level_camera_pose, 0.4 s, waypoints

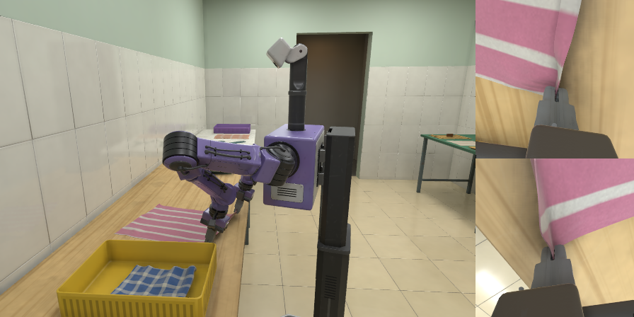R -6 588 1357, -29 95 10, -90 -30 33, 2. L -114 586 1056, -29 95 10, 89 30 -33, 2. Base. Camera 616, 0 24 97, 100 1 0
R499647589471595510410470533002 L471646514471595510589530467002 B500500500

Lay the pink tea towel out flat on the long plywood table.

R499648589468594511411466532005 L471648514468594511589534468000
